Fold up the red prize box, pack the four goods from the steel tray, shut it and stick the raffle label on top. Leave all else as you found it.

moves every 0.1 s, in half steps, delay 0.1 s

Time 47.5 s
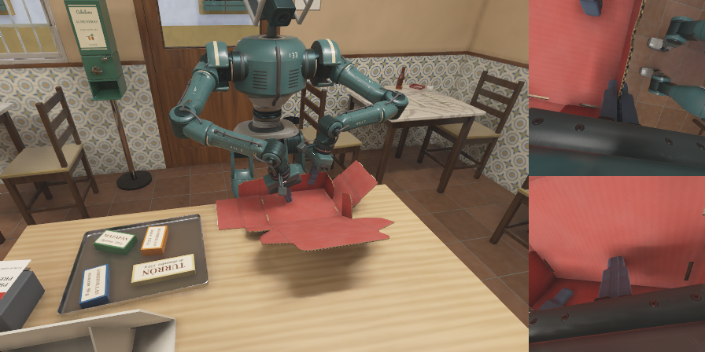C532 R523651452526594524407531479000e440585464 L543644468480598497481499598002e619585508

R464436486497502498500
R444440492492504490500e427466512
R426446500488508486500
R414448507486510485500
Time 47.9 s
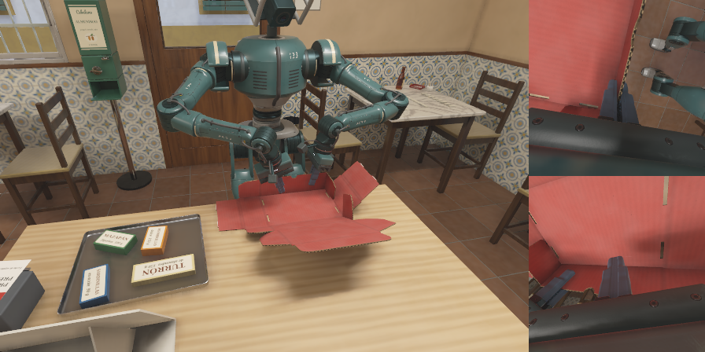C532 R514638449529594520408533480000e429578465 L543644468480598496481500598002e619585508

R413454513485508486500
R415470529490504494500
R419490545495502501500 L500502500
R428512555498502508500
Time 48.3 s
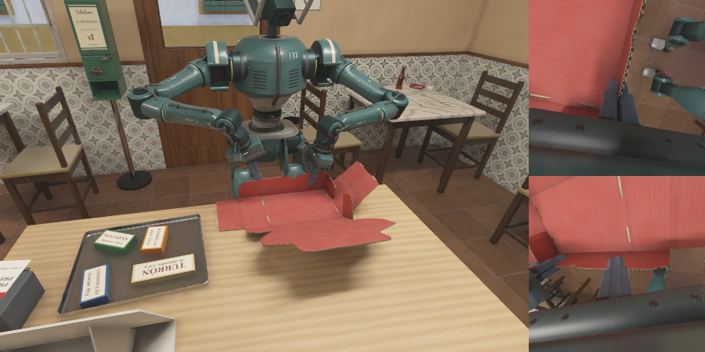C532 R495628452538592508410539482000e406573477 L543644468480598496480500598002e619585508

R438532554499500509500
R466554533
R490568508501500503500e500516504
R506564485e518518485
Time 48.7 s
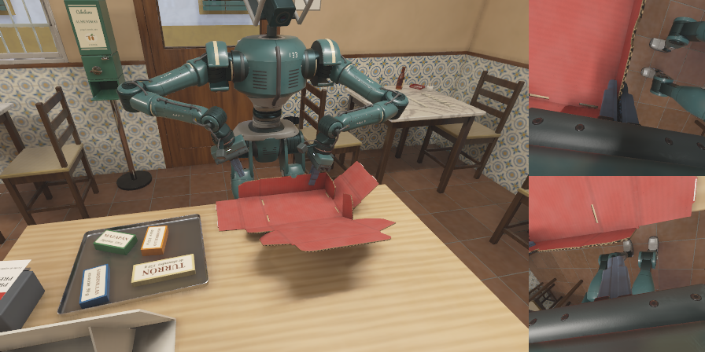C532 R483634462534594507408535481000e395573487 L543644468480598496481500598002e619585508

R512548468
R513524452
R515506444
R527500444
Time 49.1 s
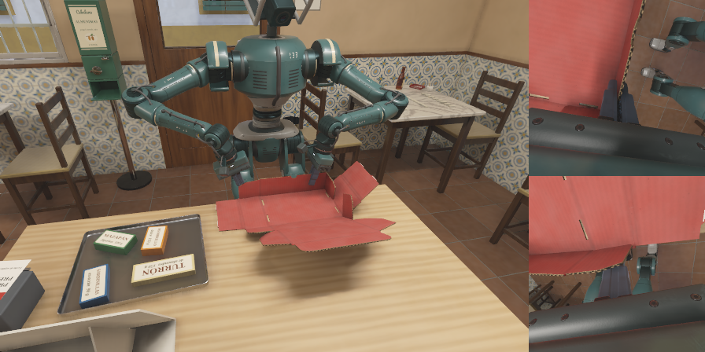C532 R485645456534594507408534482000e400577483 L543644468480598496480500598002e619585508

R539500451
R549500464
R557500478
R560500496499500502500
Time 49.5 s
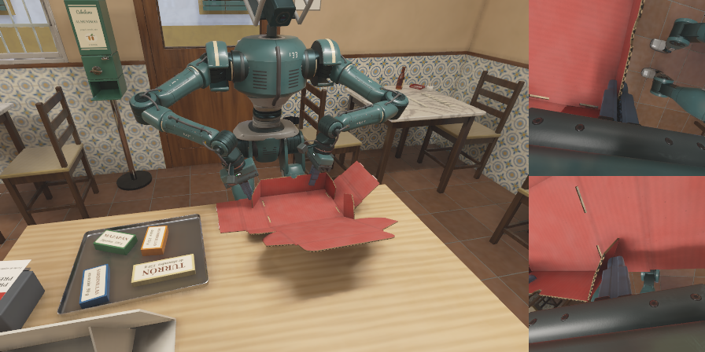C532 R493645446533594507408534482000e409579476 L543644467480598495479501598002e619585508

R561500511498500503500e547502472
R556500527497500510500
R549498539496500514500
R537500550496500514500
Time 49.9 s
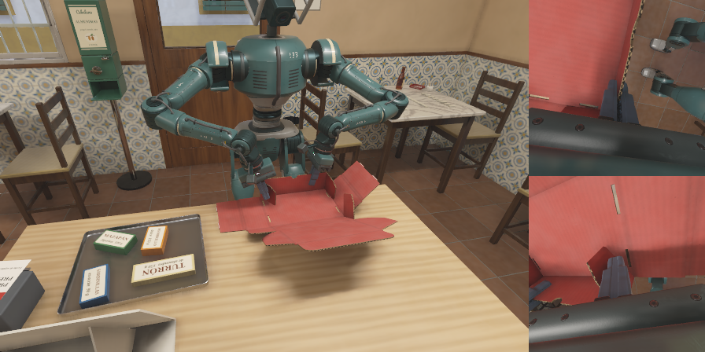C532 R505645448529595506407530481000e420580470 L544644468480598495480501598002e619585508

R523500551497502512500
R511500532499502509500
R504500512
hold
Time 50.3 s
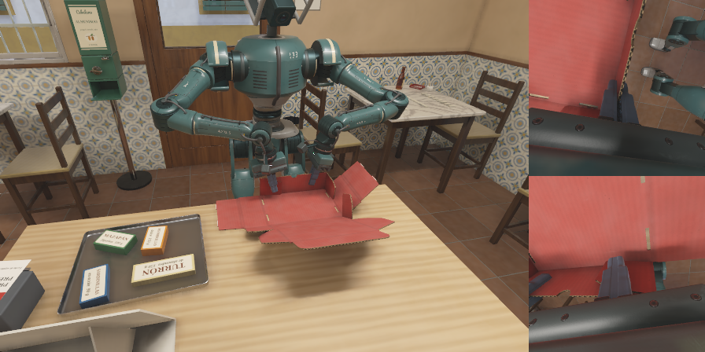C532 R511645457520598504404521482000e427580467 L543644468480598496482500598002e619585509

hold
R494466499
R487432495501500498540
R477426484505506496540
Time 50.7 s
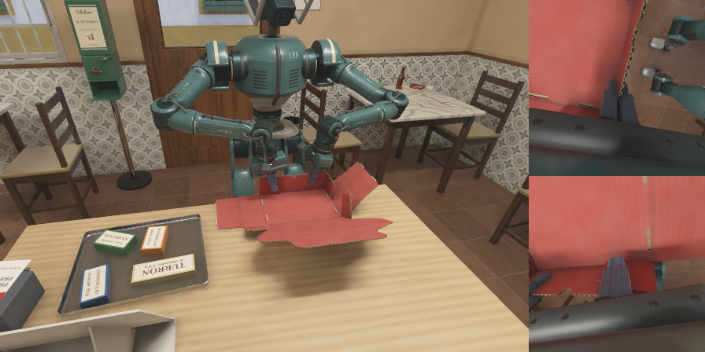C532 R511642457520598504404521481000e426579466 L543644468480598496482500598002e619585508

R472438476514514492540e464470509
R461462467525526485540
R454480461534538478540
R448490458538544476540
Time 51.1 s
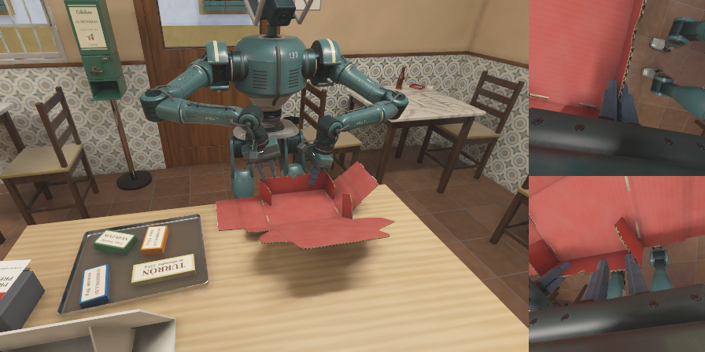C532 R505629452527596511404528495029e418573469 L543644468480598496481500598002e619585508

R450492456538544476540
R450492459538542476540
R451492457538544476540
R456496453536544475540
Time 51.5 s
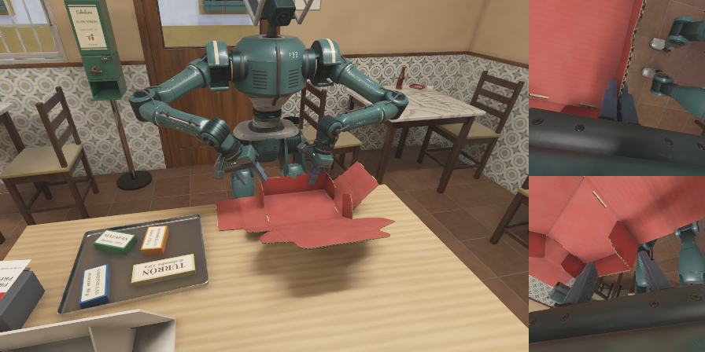C532 R493627443550583524416540536065e408576476 L543644468480598496481500598002e619585508

R465500449536544475536
R476508443538544476500
R485514440538544476500
R493518438538544476500
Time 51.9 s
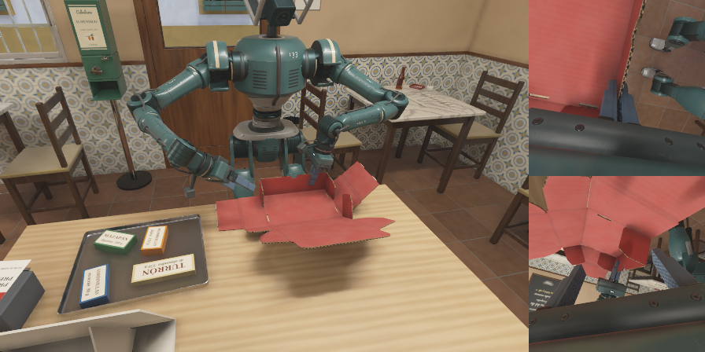C532 R485627431573564524442538572101e405581480 L543644468480598496481500598002e619585508

R495520434538544476500e527528490
R498522433535544477500e528526489
R498522433535544477500e533538492
R501522436535542477500e540552499
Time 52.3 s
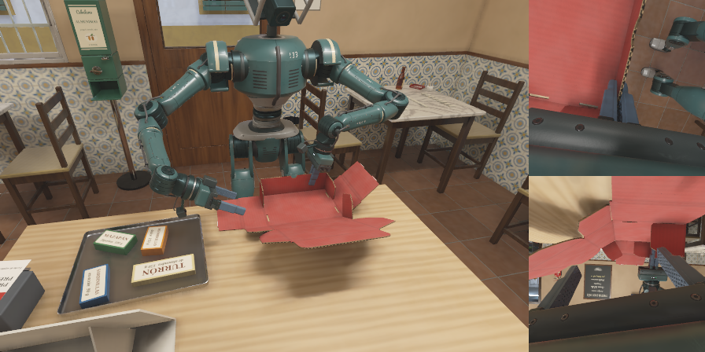C532 R484631417589544512476521595110e410587478 L543644468480598496481500598002e619585508

R509526438534538478500e550548498
R534532448520524486500
R560534459
R574528481
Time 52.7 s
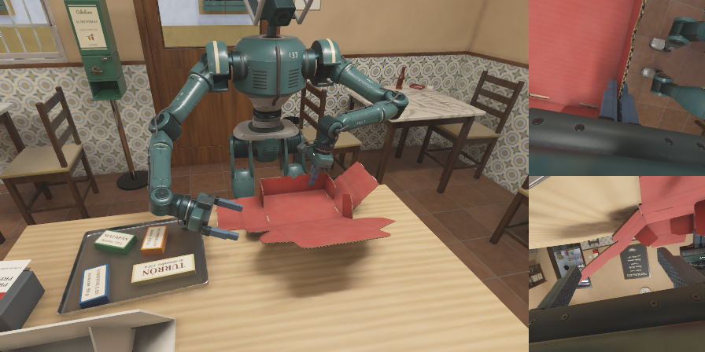C532 R487637404596529496504500600110e422597476 L543644468480598496481500598002e619585508

R577520504499500502500
R573518514
R568514515
R541492525
